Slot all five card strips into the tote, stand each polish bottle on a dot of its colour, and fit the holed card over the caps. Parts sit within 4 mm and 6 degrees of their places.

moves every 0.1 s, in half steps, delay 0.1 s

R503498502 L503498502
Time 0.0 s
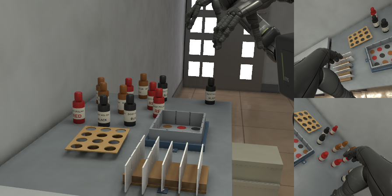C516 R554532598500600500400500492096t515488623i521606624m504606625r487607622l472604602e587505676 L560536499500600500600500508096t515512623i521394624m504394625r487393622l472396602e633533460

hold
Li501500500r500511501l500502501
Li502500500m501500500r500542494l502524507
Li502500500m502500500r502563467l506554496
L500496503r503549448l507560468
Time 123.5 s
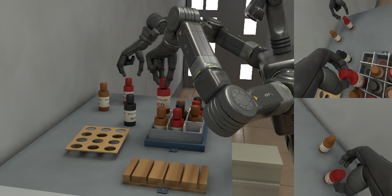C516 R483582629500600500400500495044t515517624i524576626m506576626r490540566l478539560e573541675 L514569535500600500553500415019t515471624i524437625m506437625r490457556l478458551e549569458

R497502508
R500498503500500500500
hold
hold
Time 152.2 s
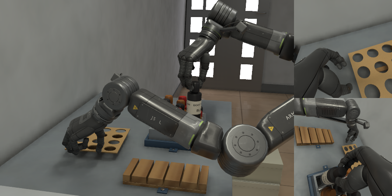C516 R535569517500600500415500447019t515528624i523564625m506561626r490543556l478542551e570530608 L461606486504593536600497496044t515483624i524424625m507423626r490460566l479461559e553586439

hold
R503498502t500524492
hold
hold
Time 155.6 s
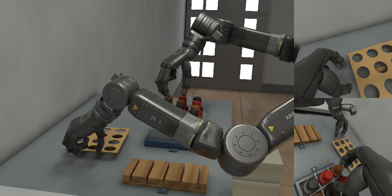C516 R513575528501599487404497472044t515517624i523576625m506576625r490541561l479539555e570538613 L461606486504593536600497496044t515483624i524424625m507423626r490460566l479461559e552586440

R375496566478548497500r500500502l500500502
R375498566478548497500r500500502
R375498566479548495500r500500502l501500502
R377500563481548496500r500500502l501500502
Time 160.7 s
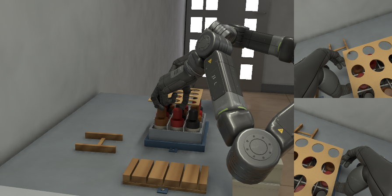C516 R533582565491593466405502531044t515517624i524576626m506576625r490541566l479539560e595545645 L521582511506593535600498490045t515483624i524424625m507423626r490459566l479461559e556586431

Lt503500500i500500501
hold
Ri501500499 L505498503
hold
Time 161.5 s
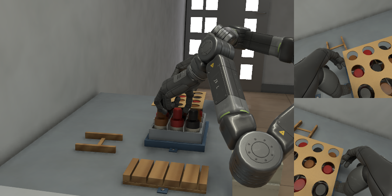C516 R534586565492594466405503532044t515517624i524577625m506576625r490541566l479539560e595547646 L521587512507593536599496490044t515483624i523424626m507423626r490459566l479461559e558589430

R503540495 L503540502500502500500t502500501
R504536498 L503536502
R504532498t501500501 L503530502i502499500
R502524497 L503522502
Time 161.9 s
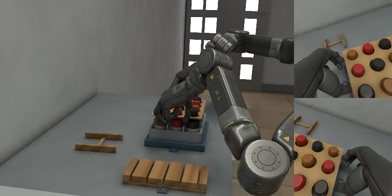C516 R534593565492594466405503532044t516517624i524577625m506576625r490541566l479539560e595551646 L521594511507593536599496489044t515483625i524424625m507423626r490459566l479461559e562592428

R502516497 L503514502
Ri500499501 L503506502
Lt501500499
hold
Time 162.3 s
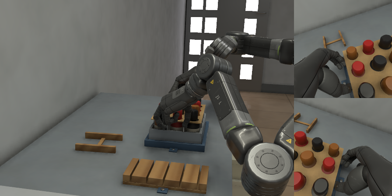C516 R534596565492594466405503532044t515517625i524576626m506576625r490541566l479539560e595552646 L521596511507593536599496489044t516483624i524423625m507423626r490459566l479461559e563593428

Rt500500499 Li500500501
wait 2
R503498502 L502498497
R506498509i501500499 L500498490
R508496520 L497496480
R509494529 L494492471t499500500i500500499
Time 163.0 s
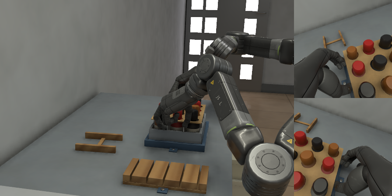C516 R534596566492594466405503532043t515517624i524576625m506576625r490541566l479539560e597552647 L521596510508593536599496489044t516483624i524423626m507423626r490459566l479461559e564593426

R507482535i500501500 L490482469i499500499
R505470535 L489470468
R502446553i499500500 L479446453
R502428570 L471426438
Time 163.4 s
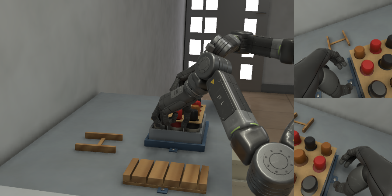C516 R535592573492594466405503532044t515517624i524576625m506576625r490541566l479539560e603550651 L519592504508593536599496489044t515483624i524424625m507423626r490459566l479461559e565589422

R501414582 L464414426
R502414580e558468522 L466414427
R504430564 L473432442
R503452544 L482452460
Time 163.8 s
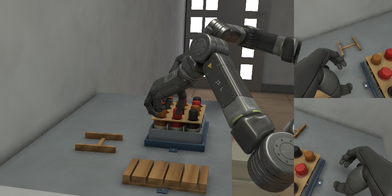C516 R535577587492594466405503532044t515517624i523576625m506576625r490541566l479539560e615544656 L513577491507593536599496489044t515483624i523424625m507423626r490459566l479461559e565580417

R501476523 L491476481
L496488492
R502496501
hold
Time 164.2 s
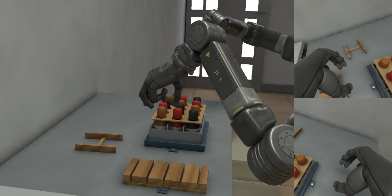C516 R535573592492594466405503532044t515517624i523576625m506576625r490541566l479539560e616544657 L511573487508593536599496489044t515483624i523424625m507423626r490459566l479461559e564578417

hold
hold
hold
R501500498 L503500500
hold
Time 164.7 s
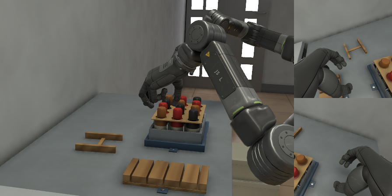C516 R535573591492594466405503532044t515517624i523576625m506576625r490541566l479539560e616544657 L511573487508593536599496489044t515483624i523424625m507423626r490459566l479461559e564578417

hold
L501498498
hold
hold
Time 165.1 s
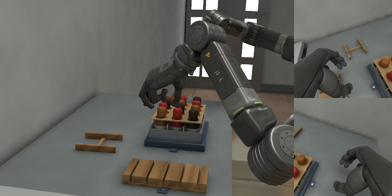C516 R535573591492594466405503532044t515517624i523576625m506576625r490541566l479539560e616544657 L511573487508593536599496489044t515483624i523424625m507423626r490459566l479461559e564579416

hold
hold
hold
hold
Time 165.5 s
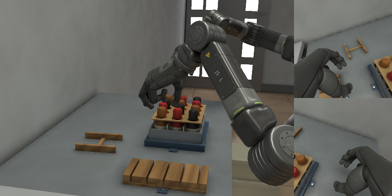C516 R535573591492594466405503532044t515517624i523576625m506576625r490541566l479539560e616544657 L511573487508593536599496489044t515483624i523424625m507423626r490459566l479461559e564579416

done
